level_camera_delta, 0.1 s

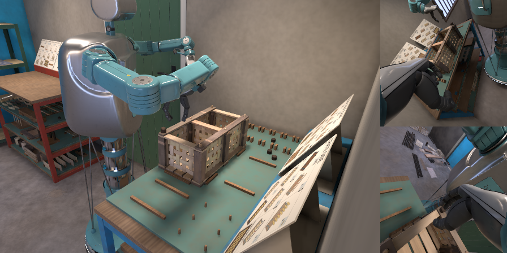R -45 376 879, 0 100 0, -98 0 22, 38, tips 15 20 124, 24 73 125, 6 73 126. L 4 376 1490, 0 100 0, -27 0 96, 25, tips 17 -19 107, 17 -75 107, 6 -43 74. Base. Camera 655, 1 43 91, 100 -2 0

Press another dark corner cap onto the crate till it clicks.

R500500500500500500501t500499500i500500500m500500500 L500500500500500500499t500500500i500500500m500500499 B502506452
